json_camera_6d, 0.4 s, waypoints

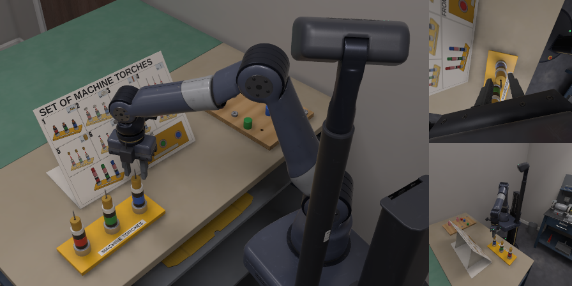R -202 75 1390, -1 73 68, 97 18 -18, 35. Base. Camera 1147, 0 -74 -67
{"arm": {"position": [-0.202, 0.075, 1.390], "rotation": [0.258, -0.654, 0.711, 0.966, 0.182, -0.184], "gripper": 0.035}, "base": [0.000, 0.000, 0.000]}

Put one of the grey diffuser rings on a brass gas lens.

{"arm": {"position": [-0.118, -0.001, 1.488], "rotation": [0.054, -0.679, 0.732, 0.999, 0.041, -0.036], "gripper": 0.035}, "base": [0.000, 0.000, 0.000]}
